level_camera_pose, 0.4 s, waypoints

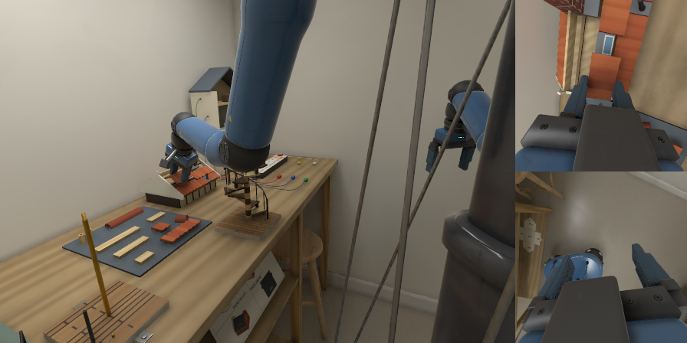R 576 283 842, 4 99 16, 100 -5 5, 94. L -280 299 918, -31 82 47, 77 51 -39, 41. Base. Camera 1235, -1 31 95, 100 4 0
R644571461504599516600495505094 L430575480469582547577551461041 B500500500

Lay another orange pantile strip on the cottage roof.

L428579480469582547577551461031
